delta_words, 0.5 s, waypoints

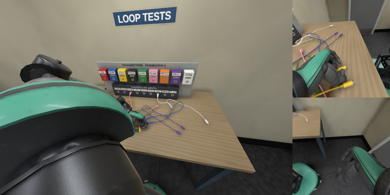R 513 382 -233, -42 89 16, 65 17 74, 12, tips 17 28 106, 18 66 108, 6 43 74, -10 40 66, -21 39 60. L -69 552 348, 9 86 -51, -99 0 -17, 10, tips 18 -29 106, 18 -65 108, 7 -44 74, -10 -40 66, -21 -39 60. Base. Head 52 37. Camera 559, -4 64 77, 100 6 0

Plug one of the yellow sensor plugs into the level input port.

R right 0 open 1t500500500i500500500m500500500r500500500l501499500 L down 13 tipaway 0 close 1t500500500i500500500m500500500r500500500l500500500 B500500500
